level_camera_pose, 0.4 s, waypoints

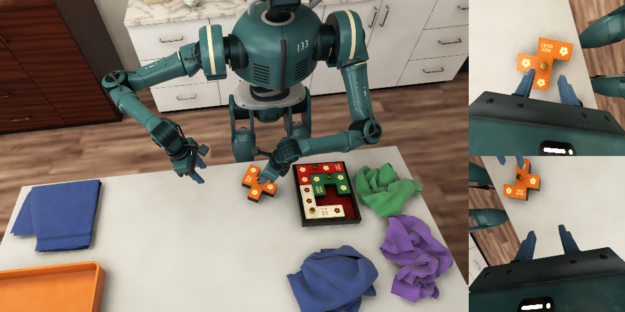R -161 819 523, 33 94 -2, -7 1 -100, 46. L 53 930 575, -31 94 18, 48 -1 88, 46. Base. Camera 1785, -5 81 58, 100 6 0
R460705381533594498493501400046 L513733394469594518548499588046 B500500500

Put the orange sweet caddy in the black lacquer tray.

L508743394
